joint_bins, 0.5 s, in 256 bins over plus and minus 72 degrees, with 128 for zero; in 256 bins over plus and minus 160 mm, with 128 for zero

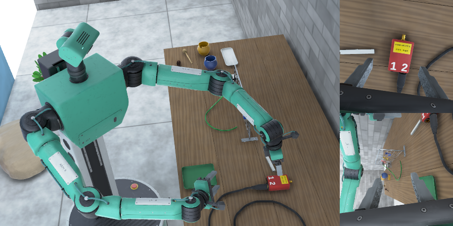R joints 72 5 -76 52 -39 64 -12, 662 175 197, -32 91 -28, 36 -16 -92, 54. L joints 75 45 -73 63 -112 86 66, 748 464 123, 12 13 -98, 75 -66 0, 86. Torso joints 643. Camera 1469 -599 1562, -60 45 -66, 66 75 -10

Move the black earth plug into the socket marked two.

128 128 128 128 128 128 128 125 129 131 129 134 129 131 131 199 128
